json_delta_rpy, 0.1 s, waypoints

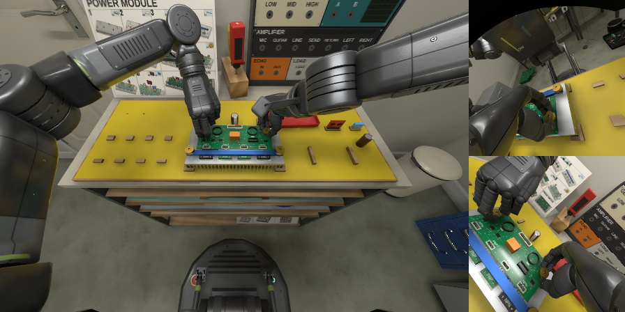R 482 -94 76, 0 1 -100, 95 32 0, 17, tips 14 31 123, 24 63 125, 6 63 125, -10 43 56, -22 42 51. L 484 91 75, -1 -1 -100, 95 32 -1, 17, tips 15 -31 124, 24 -63 125, 6 -63 125, -10 -42 56, -22 -42 51. Base. Head 0 45. Camera 181 -1 410, 54 0 -84, 0 -100 0

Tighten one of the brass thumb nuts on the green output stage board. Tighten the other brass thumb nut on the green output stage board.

{"right": {"position": {"x": -0.3, "y": 0.8, "z": -1.1}, "rotation": {"roll": -0.5, "pitch": 0.1, "yaw": -37.2}, "grip": 0.03, "thumb": {"thumb_x": 4.1, "thumb_y": 9.6, "thumb_z": -2.8}, "index": {"index_x": -1.2, "index_y": -7.3, "index_z": -2.2}, "middle": {"middle_x": 0.7, "middle_y": -4.9, "middle_z": -1.6}, "ring": {"ring_x": -0.1, "ring_y": 0.2, "ring_z": -0.2}, "little": {"little_x": 0.6, "little_y": 0.1, "little_z": 0.7}}, "left": {"position": {"x": -0.4, "y": -0.2, "z": -0.9}, "rotation": {"roll": 0.7, "pitch": -0.3, "yaw": -37.3}, "grip": 0.02, "thumb": {"thumb_x": 0.8, "thumb_y": -9.3, "thumb_z": -2.7}, "index": {"index_x": -0.9, "index_y": 4.6, "index_z": -1.3}, "middle": {"middle_x": 0.1, "middle_y": 5.0, "middle_z": -1.9}, "ring": {"ring_x": -0.1, "ring_y": -0.2, "ring_z": -0.1}, "little": {"little_x": 0.3, "little_y": 0.0, "little_z": -0.1}}, "base": {"forward": -0.1, "left": 0.2, "turn_left": 0.0}, "head": {"pan": -0.7, "tilt": -0.3}}
